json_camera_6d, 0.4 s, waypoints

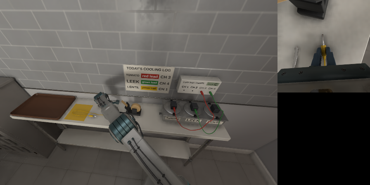R -195 178 861, 27 62 73, 17 72 -67, 13. Camera 1537, 0 -75 -66
{"arm": {"position": [-0.195, 0.178, 0.861], "rotation": [0.949, -0.304, -0.089, 0.168, 0.721, -0.673], "gripper": 0.013}}

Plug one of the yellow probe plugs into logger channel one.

{"arm": {"position": [-0.195, 0.169, 0.827], "rotation": [0.946, -0.309, -0.094, 0.169, 0.720, -0.673], "gripper": 0.000}}
